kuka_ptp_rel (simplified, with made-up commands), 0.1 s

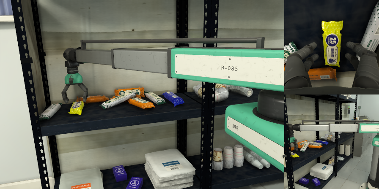R joints 57 273 268 0 -90 -52, 599 -862 70, 0 0 -100, 100 -9 0, 79, tips 18 -47 147, 18 48 147, -18 48 147, -18 -47 146. Torso joints 586. Camera 517 459 412, -21 -95 -25, -97 23 -4

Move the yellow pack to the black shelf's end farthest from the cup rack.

GRIP(78.7)
SET_torso({t1 9.9})
